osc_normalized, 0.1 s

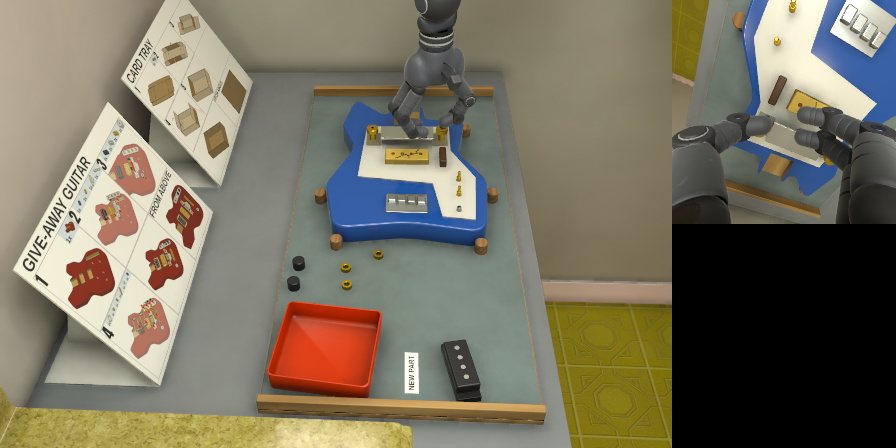R 757 -364 113, -1 1 -100, 78 62 0, 27, tips 0 -26 158, 15 24 160, -15 24 160. Base. Camera 490 762 911, 29 -68 -67, -93 -35 -5

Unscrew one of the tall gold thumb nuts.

[-0.004, -0.079, 0.001, -0.006, -0.002, -0.200, 0.65, 0.000, 0.000, 0.000, 0.000, 0.000, 0.000, 0.000, 0.000, 0.000, 0.000, 0.000, 0.000]
